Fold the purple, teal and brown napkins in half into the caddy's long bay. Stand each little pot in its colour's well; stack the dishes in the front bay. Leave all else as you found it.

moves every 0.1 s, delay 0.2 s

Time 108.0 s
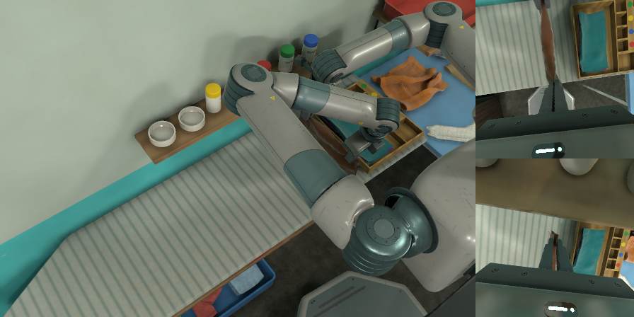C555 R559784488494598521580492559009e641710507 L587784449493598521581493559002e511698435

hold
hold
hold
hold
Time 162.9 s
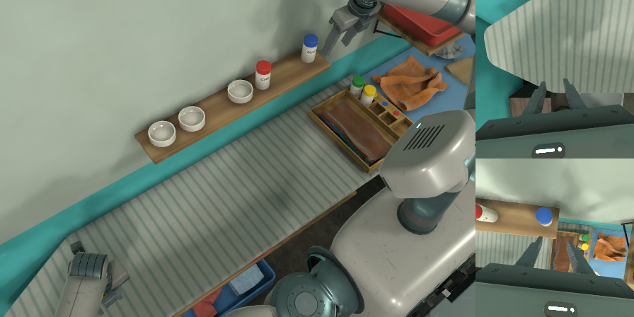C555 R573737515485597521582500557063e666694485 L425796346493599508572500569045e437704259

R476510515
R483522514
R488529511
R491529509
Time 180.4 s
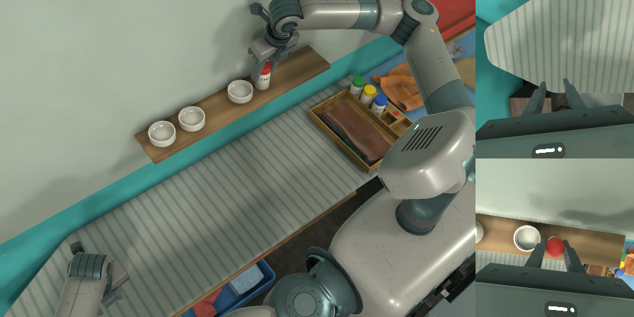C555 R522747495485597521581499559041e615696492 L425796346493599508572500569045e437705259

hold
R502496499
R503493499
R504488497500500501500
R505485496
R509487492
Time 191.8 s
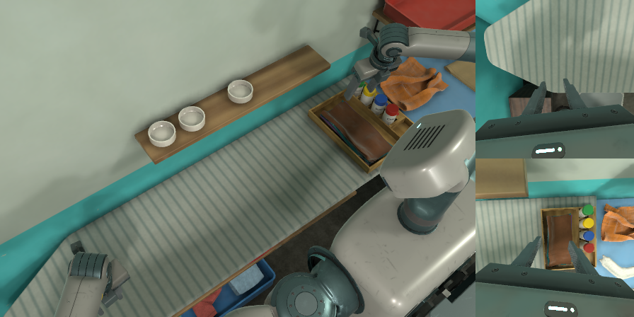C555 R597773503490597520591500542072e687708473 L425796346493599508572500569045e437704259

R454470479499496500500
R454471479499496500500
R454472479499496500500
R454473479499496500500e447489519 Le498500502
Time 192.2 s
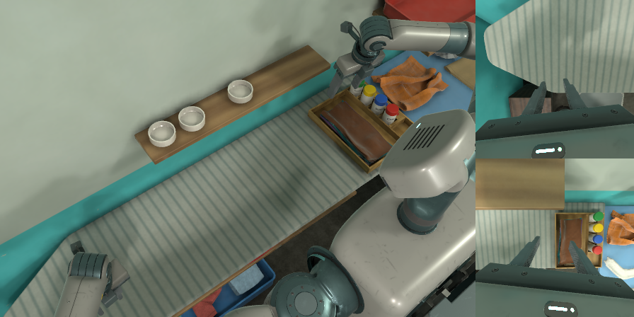C555 R582764497490598519589500546076e673707482 L425796346493599508572500569045e437704259

R453474480499496500500
R452475481499496500503
R452477482499496500500
R451479483499496500500
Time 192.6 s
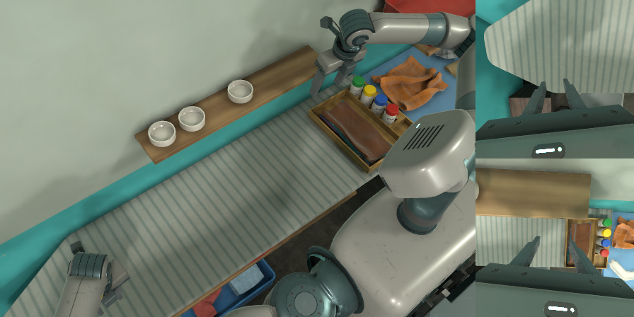C555 R566755490490598518587500550076e656705488 L425796346493599508572500569045e437704259

R450481483500496500500
R447482484500496500503
R445482486500496500500
R444483487499496500500
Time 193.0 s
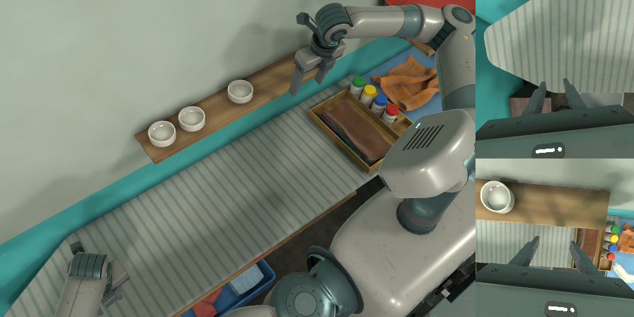C555 R550748485490598516584500554079e638701492 L425796346493599508572500569045e437704259

R444485490499496500500e442489497
R445487492e442488494
R449491496500498500500
R454496500500498500503
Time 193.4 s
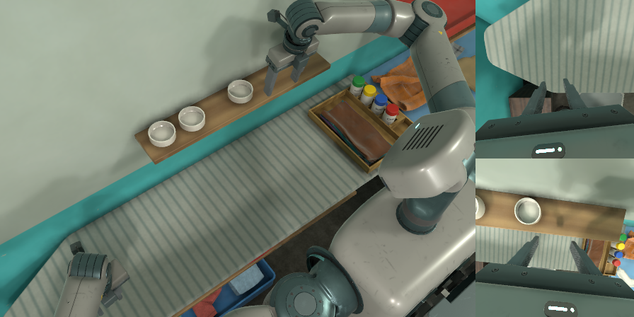C555 R532743481490598515582500557082e619698493 L425796346493599508572500569045e437704259

R460503504
R466508506
R473512507
R479513507
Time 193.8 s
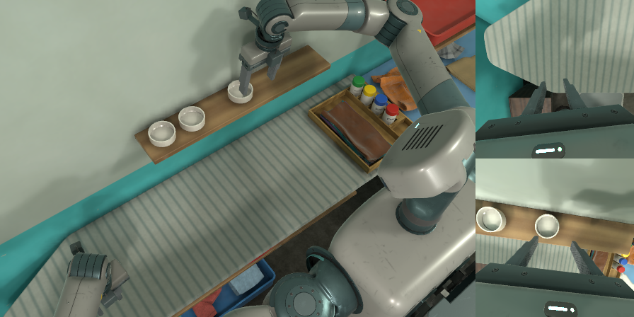C555 R516741481490599514581499559085e603696491 L425796346493599508572500569045e437704259

R486511506
R491508505
hold
hold
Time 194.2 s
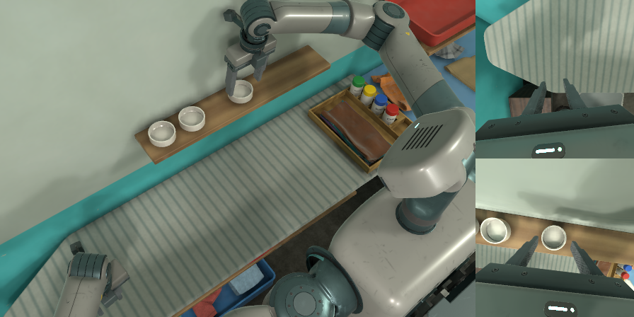C555 R508745483490599514580500559085e596698489 L425796346493599508572500569045e437704259

hold
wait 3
R503499500
hold
hold
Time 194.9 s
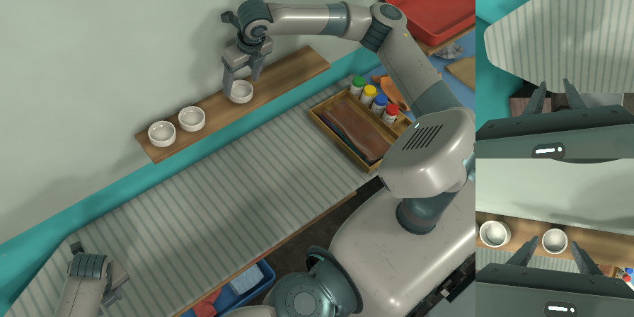C555 R507747484490598514580500559085e596698489 L425796346493599508572500569045e437704259

R502499500
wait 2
R501500500
R501502500
R501504501
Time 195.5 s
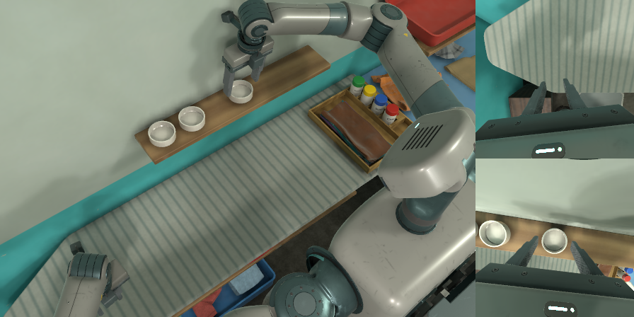C555 R507747484490598514580500559085e596698489 L425796346493599508572500569045e437704259

R501507501
R501508501
R501509501500501500500
R501507501
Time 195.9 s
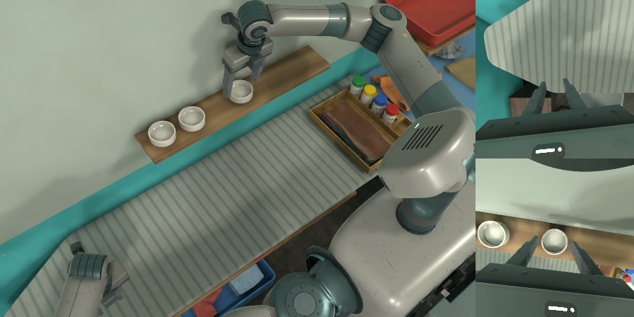C555 R507748484490598514580500559085e596699489 L425796346493599508572500569045e437704259

R501505501
hold
hold
hold
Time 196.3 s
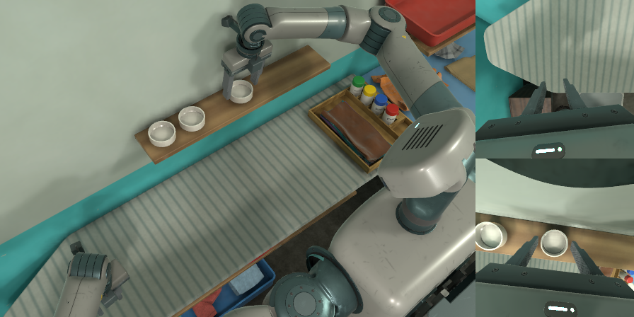C555 R506751485490598514581500559085e596701489 L425796346493599508572500569045e437704259

hold
R502499499500500501496
hold
R502499500500500501496
R501499500500500500500
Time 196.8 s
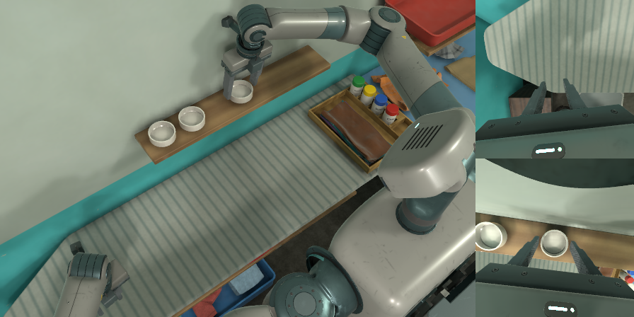C555 R506751485490598514581500559081e596701489 L425796346493599508572500569045e437704259

R501499500500500500496
hold
R502499500500500500496
hold
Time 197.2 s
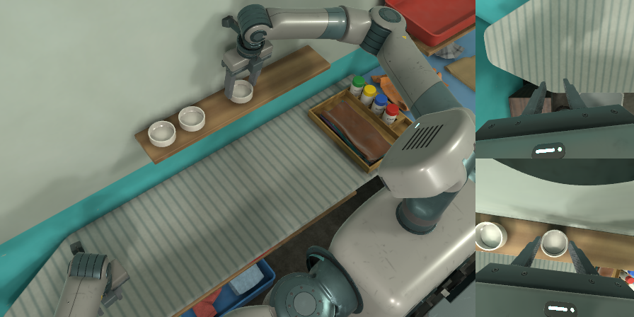C555 R506751485490598514581500559073e596701489 L425796346493599508572500569045e437704259

R502499500500500500496
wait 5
R502497499
R503494498
R504490496
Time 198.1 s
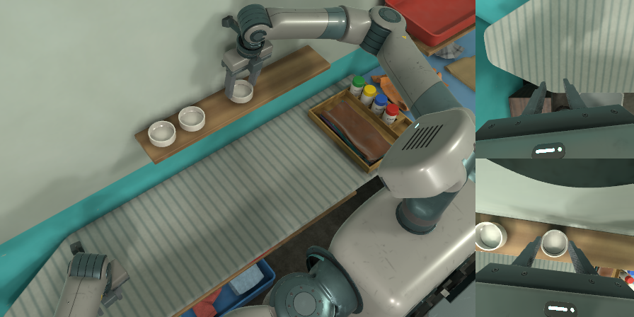C555 R506751485490598514581500559071e596701489 L425796346493599508572500569045e437704259

R506486494
R509488490
R514492486
R521497479e512497503
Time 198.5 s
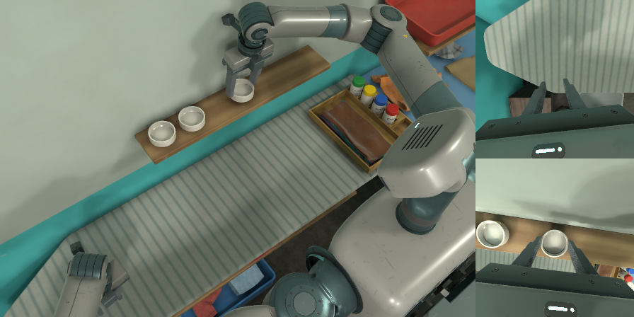C555 R507748483490598514581500559071e596700489 L425796346493599508572500569045e437704259

R528499474499501500500
R536499469499502500500
R541500467
R541501470500502500500
